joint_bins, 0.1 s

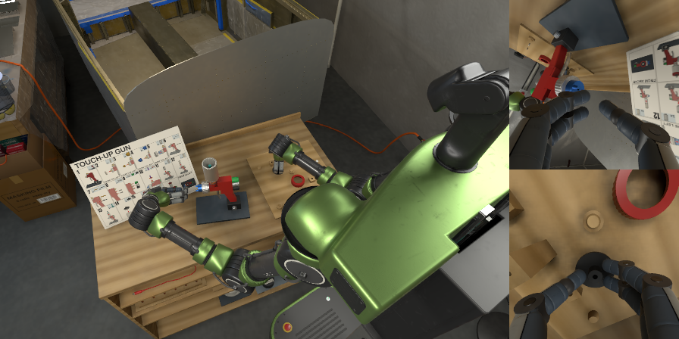R joints -18 22 74 -33 -72 -123, 633 -100 917, 0 0 -100, -81 58 0, 20, tips 0 -19 146, 12 18 147, -12 18 147. L joints 32 21 88 44 -75 -155, 633 344 1075, 27 -80 -54, 86 45 -25, 11, tips 0 15 146, 12 -13 146, -12 -13 147. Torso joints 736. Base. Camera -84 457 2066, 52 -32 -79, -53 -85 -1

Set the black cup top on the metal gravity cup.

128 128 128 128 128 128 28 128 132 128 128 124 128 128 124 128 128 128 128 128 128 128 23 128 128 128 128 128 128 128 128 128 128 128 128 128
